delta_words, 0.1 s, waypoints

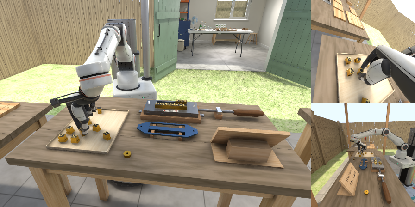R -291 410 559, -4 100 4, -70 -6 72, 4, tips 21 48 176, 22 85 178, 9 61 101, -14 57 90, -30 56 81. Base. Camera 1294, 0 47 88, 100 1 0

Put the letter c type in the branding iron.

R down 1 close 4t501513497i502489497m500500496r500500497l501501497 B500499500
